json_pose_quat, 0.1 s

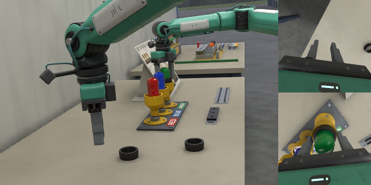R 635 -414 138, 0 0 -100, -53 -85 0, 68. L 603 405 181, 0 1 -100, 36 -93 -1, 34. Base. Camera 297 1076 442, 29 -93 -23, -96 -28 -8
{"right": {"position": [0.635, -0.414, 0.138], "rotation": [0.001, -0.961, 0.278, 0.001], "gripper": 0.068}, "left": {"position": [0.603, 0.405, 0.181], "rotation": [0.003, -0.983, -0.182, 0.000], "gripper": 0.034}, "base": [0.000, 0.000, 0.000]}

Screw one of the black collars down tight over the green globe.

{"right": {"position": [0.634, -0.415, 0.137], "rotation": [0.001, -0.999, 0.041, 0.001]}}
